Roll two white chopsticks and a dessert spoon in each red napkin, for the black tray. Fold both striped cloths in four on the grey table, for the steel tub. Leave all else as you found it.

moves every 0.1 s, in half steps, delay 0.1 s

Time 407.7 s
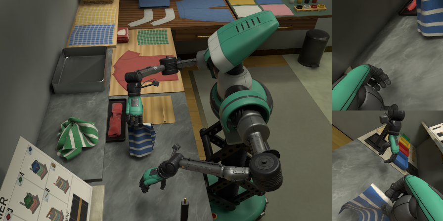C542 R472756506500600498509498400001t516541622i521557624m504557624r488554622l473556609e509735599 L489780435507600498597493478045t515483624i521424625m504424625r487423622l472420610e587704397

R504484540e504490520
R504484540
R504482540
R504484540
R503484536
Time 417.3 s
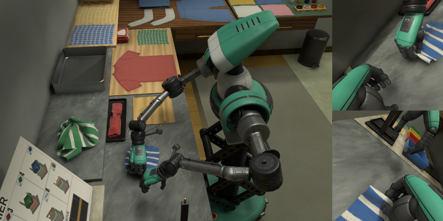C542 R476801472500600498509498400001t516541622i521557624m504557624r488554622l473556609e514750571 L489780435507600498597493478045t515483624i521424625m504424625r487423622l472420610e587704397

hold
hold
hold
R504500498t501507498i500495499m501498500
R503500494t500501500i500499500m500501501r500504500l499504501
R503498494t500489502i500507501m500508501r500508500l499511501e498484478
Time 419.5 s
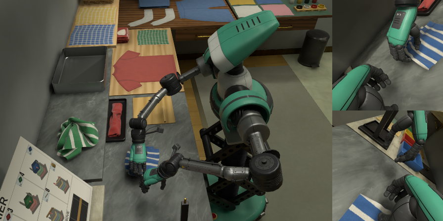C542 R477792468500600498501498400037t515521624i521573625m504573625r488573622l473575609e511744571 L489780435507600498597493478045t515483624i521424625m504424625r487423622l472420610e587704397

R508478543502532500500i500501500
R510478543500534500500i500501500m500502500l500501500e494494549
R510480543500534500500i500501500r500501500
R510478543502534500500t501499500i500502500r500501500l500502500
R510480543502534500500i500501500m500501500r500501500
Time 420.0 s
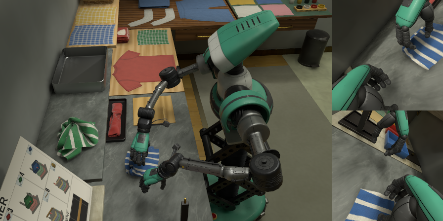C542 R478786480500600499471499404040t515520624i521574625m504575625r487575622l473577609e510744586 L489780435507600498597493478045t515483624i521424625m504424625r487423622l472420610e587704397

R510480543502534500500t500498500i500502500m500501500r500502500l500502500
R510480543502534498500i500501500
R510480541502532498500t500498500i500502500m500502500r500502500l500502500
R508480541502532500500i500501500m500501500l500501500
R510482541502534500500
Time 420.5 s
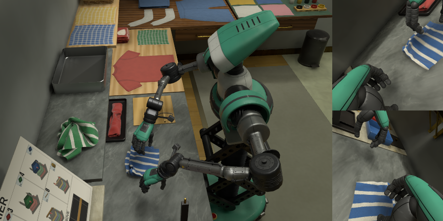C542 R480781490500600499445499416044t515518624i521577626m504576625r487577622l473579609e511744594 L489780435507600498597493478045t515483624i521424625m504424625r487423622l472420610e587704397

R510488539502534500500
R507496535502532500500
R507500533500532500500
R507500533500532500500
R507500533502532500500e503500508
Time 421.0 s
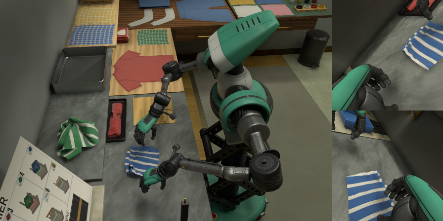C542 R481779500500600499422499437045t515517624i521577626m504577625r487577622l473579609e513745600 L489780435507600498597493478045t515483624i521424625m504424625r487423622l472420610e587704397

R507498533502532500500e501498506
R507498532500532500500e503502506
R507500533500532500500
R507500533502532500500
R507500532502530500500
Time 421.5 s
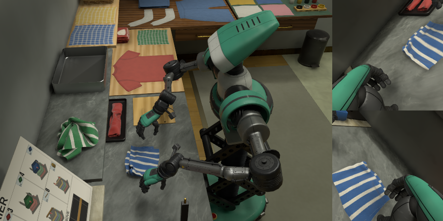C542 R482778509500600499407499463045t515517624i521577626m504577625r487577622l473579609e515746603 L489780435507600498597493478045t515483624i521424625m504424625r487423622l472420610e587704397

R506500520502520500500
hold
R504502500500500500500
hold
hold
R502500500
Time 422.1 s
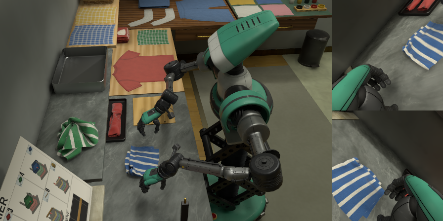C542 R483778512500600500403500474045t515517624i521577626m504577625r487577622l473579609e516747604 L489780435507600498597493478045t515483624i521424625m504424625r487423622l472420610e587704397

hold
R501500512500494500500 L501502512500508502500t500497500i500502500m500501500r500501500l500502500
R499502534500486500500 L493502537500522502500t501492499i500504499m500502499
R499502552500480500500 L487504557502532504500t500499500i500501500m500501500r500503500l500503500
R497500558500476500500 L486504564503534506500t500495500i500503500m500502500r500502500
R497500558500476500500 L486504564503534506500t500500501i500501501r500502500l500501500
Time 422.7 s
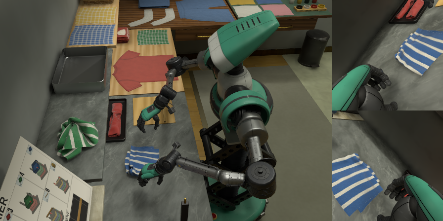C542 R482778521500600500408500461045t515517624i521577626m504577625r487577622l473579609e520744616 L486781445504600498591495459039t515479624i521426625m504425625r487425622l472423610e583719397

R499500556500476500500e530472564 L486504564502536504500t500498500i500501500m499500500r500502500l500502500
R497500556500476500500 L486504562502536504500t500494499i500504499m500502500r500503500l500503500
R497500556500476500500 L484504562502534504500t500500499i500501500m500501500
R497502556500478500500 L484506562503534506500t500497500i500503500r500503500l500503500
R497502556500478500500 L484504564503534506500t500501500i500500501m500502500l500501500
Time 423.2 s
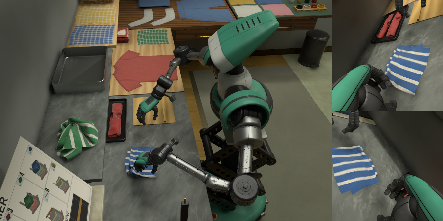C542 R481778535500600500417500444045t515517624i521577626m504577625r487577622l473579609e528738630 L481782461502600499576498435032t515475624i521429625m504427625r487428622l472426610e575736402

R497502553500478500500 L487508559502532504500i500501500m500501500l500502500
R496502545500482500500 L489512557502532502500t500494499i500504499m500503500
R495504537500484500500 L491518553502530502500t500502500i500501499m500499500
R495506535500484500500 L493518551502530502500t500497500i500503500m500501500
R495506535500484500500 L493518551500530500500t500503501i500498501m500502500
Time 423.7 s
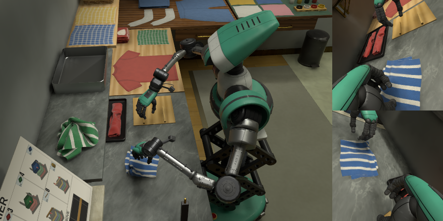C542 R479778547500600500429500430045t515517624i521577626m504577625r487577622l473579609e538732640 L477785477499600501553501415028t515474623i521432625m504428625r487430622l472428610e563748410

R495506535500486500500 L493518553500530500500t500498500i499500500m500501500
R495504535500486500500 L493518553502530502500t500502501i500498500m500502500
R495504537500484500500 L493518551502530502500i500499500
R497504536500484500500 L491518551502530502500m500501500
R497506534500484500500 L491518553502530500500t500501500
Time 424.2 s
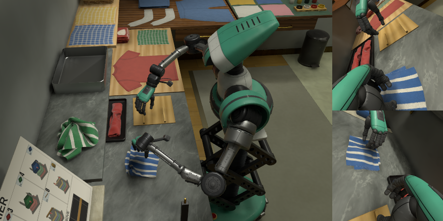C542 R477779557500600500441500419045t515517624i521577626m504577625r487577622l473579609e545727645 L474790492499600502524502403030t515475625i521431625m504431625r487430622l472428610e550755422

R495506535500486500500 L493518553502530500500
R495506535500486500500 L493518553500530502500
R497504528500488500500 L494514541500522502500
R501502514 L500506520
hold
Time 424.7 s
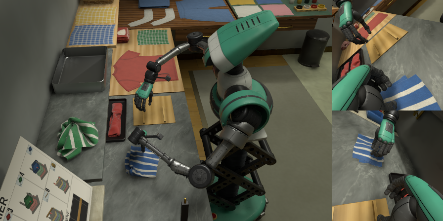C542 R475780564500600500450500413045t515517624i521577626m504577625r487577622l473579609e548725647 L472794504500600502502502400030t515476624i521430625m504431625r487430622l472428610e541757432

L504500498
hold
hold
hold
R502502502 L502502500
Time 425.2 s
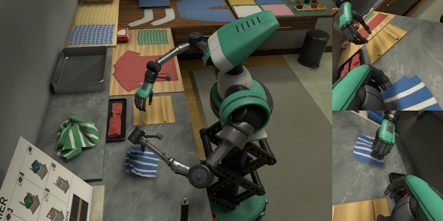C542 R476780564500600500450500413045t515517624i521577626m504577625r487577622l473579609e548725647 L472794504500600502503502400030t515476624i521430625m504431625r487430622l472428610e542757432

L502502500
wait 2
L503512508
L503522516
L504528520
L504526520
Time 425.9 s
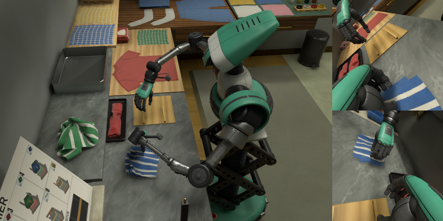C542 R475781564500600500450500413045t515517624i521577626m504577625r487577622l473579609e548725647 L472797506500600502503502400030t515476624i521430625m504431625r487430622l472428610e541757433

L503522514
L502518504
L502514500
L504512500
L504508500
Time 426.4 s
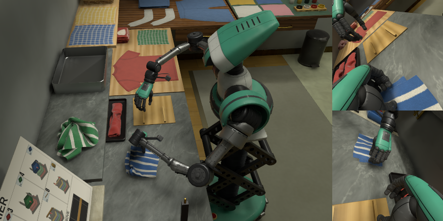C542 R475781564500600500450500413045t515517624i521577626m504577625r487577622l473579609e548725647 L472802508500600502503502400030t515476624i521430625m504431625r487430622l472428610e542759436

hold
L502502500
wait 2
L504504500
L504506500
L504510500
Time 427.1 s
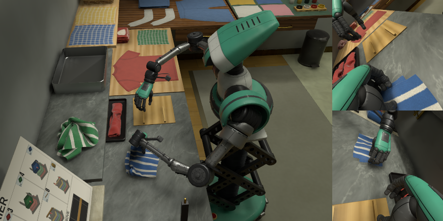C542 R475781564500600500450500413045t515517624i521577626m504577625r487577622l473579609e548725647 L472803508500600502503502400030t515476624i521430625m504431625r487430622l472428610e542760436

L502510500
L502510500
R502502500
L504510500
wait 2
Lt500498500i500502500m500501500r500502500l500501500
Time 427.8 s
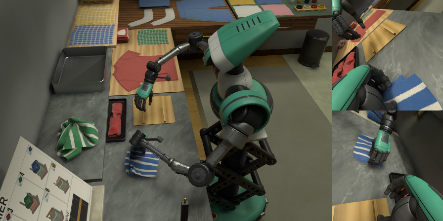C542 R476781564500600500450500413045t515517624i521577626m504577625r487577622l473579609e548725647 L472804508499600502503502400030t515476624i521430625m504431625r487430622l472428610e542760436

Lt500495499i500503499r500506500l500506500
L504508498t501489498i500506499m500502500
L504508496t501485496i500507498m500503499
L504508496t501488497m500503499r500502500
L504508496t501492498i500504499m500503499r500502500l501502500
L504506496m500503500r500502500
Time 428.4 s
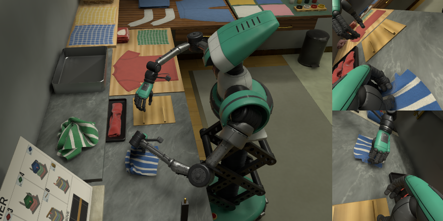C542 R475781564500600500450500413045t515517624i521577626m504577625r487577622l473579609e548725647 L472805507500600502503502400011t516462621i521438623m504434624r487436622l472434610e542760436

L504506496i500502500r500502500l500502500
L503508494t500498500i500502500m500502500r500502500l500502500
Lt500498500i500502500m500502500r500502500l500502500
L501508494t500498500i500502500m500502500r500502500
L501510494t500498500i500502500m500502501r500502500l500502500
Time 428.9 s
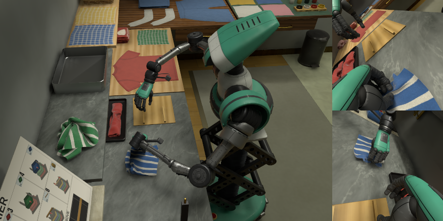C542 R476780564500600500450500413045t515517624i521577626m504577625r487577622l473579609e548725647 L472805507499600503503503400005t516459621i521441624m504437623r487439622l472437610e542760435

L503510492t500498500i500502500m500502501r500502500
Lt500498500i500503500m500502501r500502500l500502500
Lt500497499m500502500r500502500
Li500503499m500503500r500502500l500502500
Li500503499
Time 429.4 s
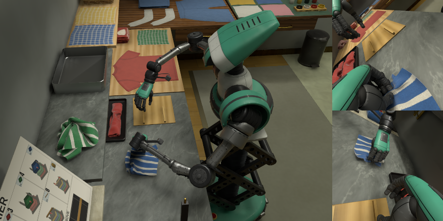C542 R476781564500600500450500413045t515517624i521577626m504577625r487577622l473579609e548725647 L472805506499600503503503400002t516458621i521442624m504439624r487442622l472440610e543760435

hold
Lr500501500
Ll500501500
hold
Lt501495499i499504499m500502500
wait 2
L502510496t501494498i500505499m500502500r500501500l500501500
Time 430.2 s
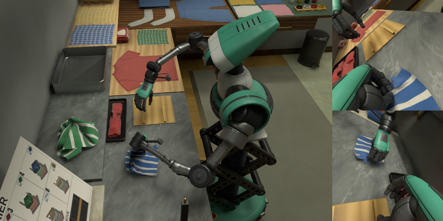C542 R476780564500600500450500413045t515517624i521577626m504577625r487577622l473579609e548725647 L472805506499600503503503400000t516457621i521443624m504441624r487444622l472442610e543760435

hold
Lm500503500
Li500506498r500501500l500501500
Lt501493498
L504506496r500501500
L503496494
L501486492m500503499r500501500l500501500
L501478494500502500500t501493497i499507498
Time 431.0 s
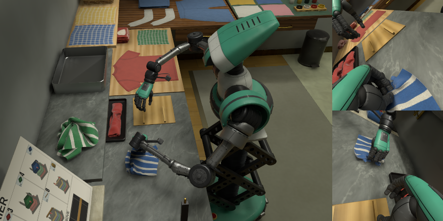C542 R475781564500600500450500413045t515517624i521577626m504577625r487577622l473579609e548725647 L472804505500600502503502400000t516457622i521443625m504443624r487446622l472444610e543759434

L502476496r500501500
L502476498m500501500
L502476496498500498500t501492497
L502476496m500501500l500501500
L502476496r500501500
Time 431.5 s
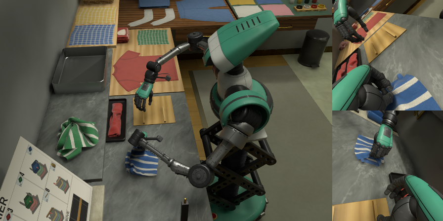C542 R475781564500600500450500413045t515517624i521577626m504577625r487577622l473579609e548725647 L472797504500600502502502400000t516457622i521444625m504445624r487447622l472444610e541757433

L504476496
L504480496i500507498
hold
hold
Lt501491497m500501500
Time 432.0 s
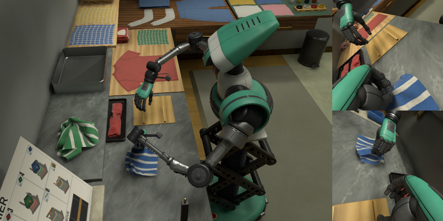C542 R475781564500600500450500413045t515517624i521577626m504577625r487577622l473579609e548725647 L472793504500600502502502400000t516457622i521444625m504445624r487448622l472445610e541756433

hold
L500502502i499507497
L492504503i499508497m500502499r500501500l500501500
L488506503500498502500
L486506505500496502500
L486508503t501491497
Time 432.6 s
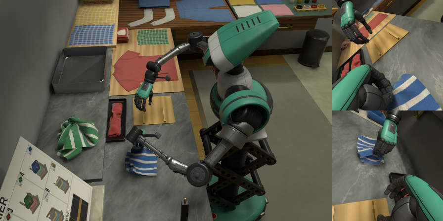C542 R475781564500600500450500413045t515517624i521577626m504577625r487577622l473579609e548725647 L470794504500600502503502400000t515457622i521443625m504446624r487448622l472446610e539756434

L486508503500496500500
L490510503
L496516504500498502500
L500522502
L504524502
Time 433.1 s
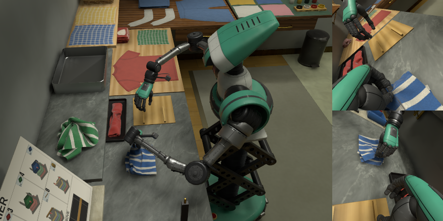C542 R475781564500600500450500413045t515517624i521577626m504577625r487577622l473579609e548725647 L466796505500600502505502400000t516456622i521443625m504446624r488448622l472446610e538757436

L504522502
L502524502
L502520500
hold
L504502500
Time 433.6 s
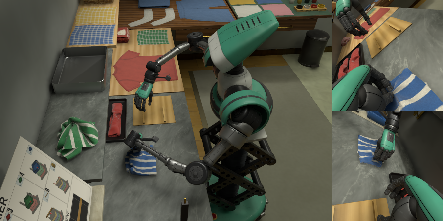C542 R475781564500600500450500413045t515517624i521577626m504577625r487577622l473579609e548725647 L466802505500600502505502400000t516456622i521443625m504446624r488448622l472446610e539758437

hold
hold
L502502504t501492497i500508497m500501500
L503502508t500499499i500504498m500499500r500497500l500497500
L501502510t500511502i500495500m500491502r500492500l500489500
L501500510t499509502i500498500m500495501r500492500l500493500
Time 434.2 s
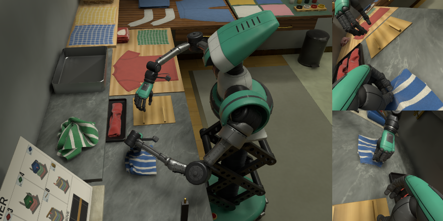C542 R475781564500600500450500413045t515517624i521577626m504577625r487577622l473579609e548725647 L467802506500600502505502400000t516457622i521443625m504445624r488447622l472445610e539758438

L503500510t500515502i500491501m500491501r500491500l500493500
L503502508t500506501i500497500m500498500r500495500l501497500
L503502508t500508500i500493500m500493500r500492500l501492500
L503502508t500510500i500490500m500490500r500490500l500490500
L503500506t500511500i500489500m500489500r500489500l500490500
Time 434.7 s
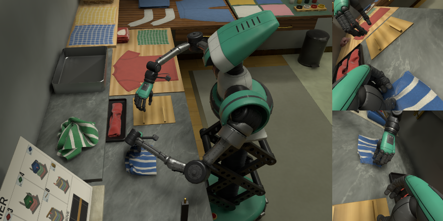C542 R475781564500600500450500413045t515517624i521577626m504577625r487577622l473579609e548725647 L466803509500600502505502400022t515471624i521435625m504435625r487435622l473433610e538759439

Li500493500r500492500l500492500
hold
Lt500501500
hold
hold
L504488500500498500500
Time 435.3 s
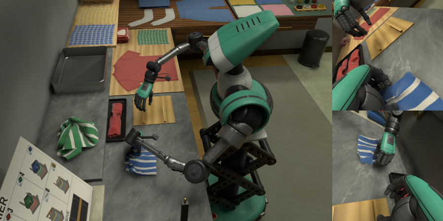C542 R475781564500600500450500413045t515517624i521577626m504577625r487577622l473579609e548725647 L466802509500600502505502400040t515481624i521426625m504425625r487425622l473423610e538759440

L504474500500496500500
L504466498500494500500
L504466498500492500500
L504466498500494500500
L505468493500492500500t500501500i500499500l500499500
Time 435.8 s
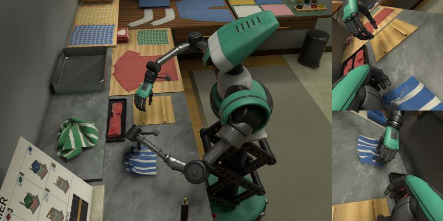C542 R475781564500600500450500413045t515517624i521577626m504577625r487577622l473579609e548725647 L466795509499600502510502401040t515481624i521426625m504425625r487425622l473423610e538757438

L512472473500482500500
L520476450500472500500i500499500m500499500r500499500
L524478438498468498500i500499500
L526478435498468498500t500501500i500499500r500498500l500499500
L524478438498468500500i500499500e534482455
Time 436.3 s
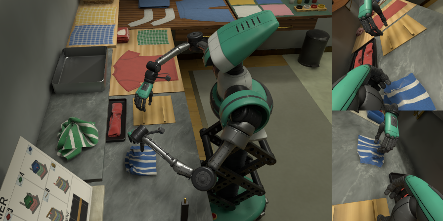C542 R475781564500600500450500413045t515517624i521577626m504577625r487577622l473579609e548725647 L470788498500600501531501405042t515482624i521425625m504424625r487424622l473423610e544756429

L522478438498468498500t500502500i500499500m500499500l500498500
L522478436498468498500i500499500
L523480440498470498500t500501500
L515488463500480500500
hold
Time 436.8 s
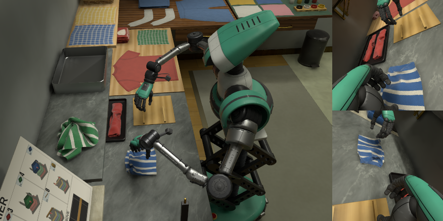C542 R476781564500600500450500413045t515517624i521577626m504577625r487577622l473579609e548725647 L475781481500600500557500418045t515483624i521424625m504423625r487423622l472421610e558750414

hold
hold
R502502476500494500500t500501500i500499500r500499500l500499500 L506478475498496500500
R504502451500486500500t500502500i500498500m500498500r500498500 L508456451498490500500
R503504440500484500500t500505500i500497500m500499500l500498500 L508446439500488500500
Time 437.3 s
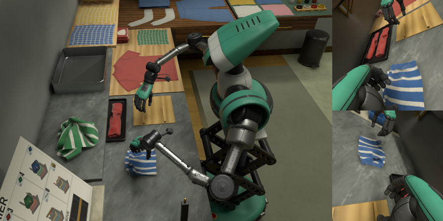C542 R475781561500600500453500412044t515517624i521576626m504577625r487577622l473579609e546726646 L475778478500600499559500419045t515483624i521423625m504423625r487423622l472421610e559749413

R503504440500486500500t500502500m500498500r500498500l500499500e444528461 L509446441502488500500
R503504442500486502500t500503500i500498500r500498500l500498500 L507446441500488500500
R503504442500484502500t500507499i500496500m500497500r500497500l500497500 L507446441500488500500
R503504442500484500500t500501500i500499500m500499500 L509446441500488500500
R503504440500484500500t500505499i500496499m500498499 L509448443500488498500
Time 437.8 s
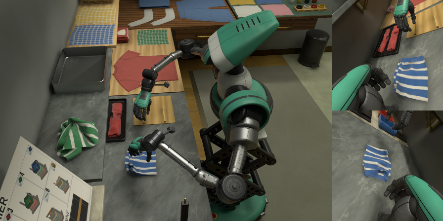C542 R475782544500600500467500406033t515524624i521572626m504573625r487573622l473575609e533733636 L477762461499600500568501427045t515483624i521423625m504423625r487423622l472421610e566738404

R502506434498486500500t500497500i500501500m500499500 L508448453498492496500
R503508425498486500500i500501500 L505450465496494496500
R503508421498486500500 L503450472496494496500
R503508419498484502500 L503450472496494496500
R503508419500484502500 L505450471496496496500
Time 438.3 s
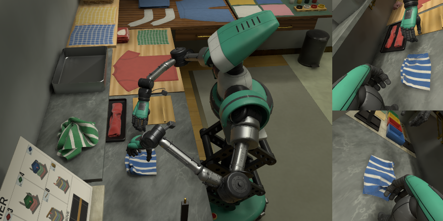C542 R475783526501600499479499402035t515522624i521572625m504572625r487573622l473575609e524738625 L478749452502600498573497431045t515483624i521423625m504423625r487423622l472421610e566733403

R503508421500486500500e457510424 L505450471496496496500
R503508421498486500500e461508423 L505450471496496496500
R503506421498486502500e467510423 L505452471496494496500
R505508421498486502500e470510418 L505452471496494496500
R503508421498486500500 L504454474498496496500
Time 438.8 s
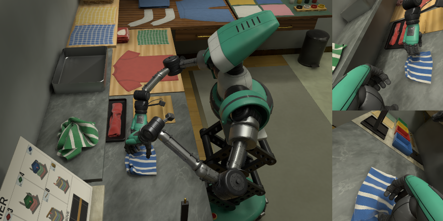C542 R475785505500600499493499400036t515522624i521572625m504572625r487573622l473575609e514741608 L478735445506600494575491435045t515483624i521423625m504423625r487423622l472421610e562729403

R503514427498490500500 L505472484498498498500
R504520433498494500500
R504524435498496502500 L504500500
R504524435500496502500
R504524435500494502500
